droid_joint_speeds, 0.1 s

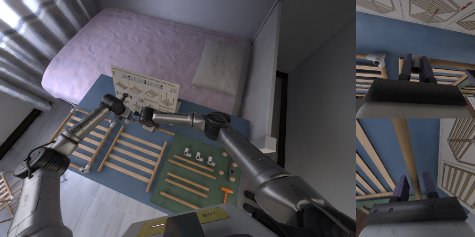R joints 52 0 -83 74 52 -84 13, 458 101 75, 1 1 -100, 87 -50 0, 34. L joints 53 39 -73 82 65 -79 11, 548 255 91, -1 -3 -100, -50 -87 3, 20. Torso joints 441. Base. Camera 215 -10 784, 36 -6 -93, -17 -98 0

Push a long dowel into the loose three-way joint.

[0.07, 0.05, 0.06, 0.21, 0.05, -0.16, 0.09, 0.63, 0.00, 0.00, 0.00, 0.00, 0.00, 0.00, 0.00, 0.99, 0.001, 0.000, 0.000, 0.00]
